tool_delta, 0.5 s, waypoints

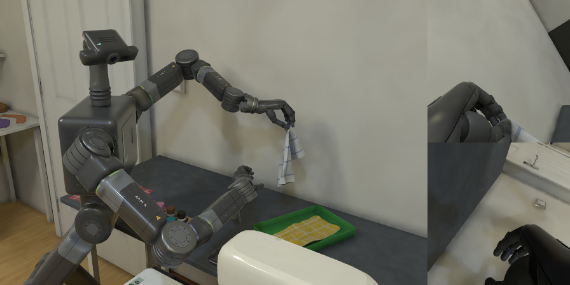R 147 654 1349, 70 28 66, -69 0 72, 35, tips 16 22 124, 21 72 125, 4 73 125, -13 73 122, -27 75 110. L 267 465 1424, 61 79 -9, -79 61 -8, 0, tips 16 -42 122, 20 -56 125, 4 -55 125, -12 -51 122, -27 -53 109. Base. Camera 831, 0 35 94, 100 0 0

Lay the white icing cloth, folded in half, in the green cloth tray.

R498500502501497500499t499500500i500500500m500499500r500499500l500500500 L483499487471485479500t500492497i500507498m500503499r500500500l500500500 B500500500
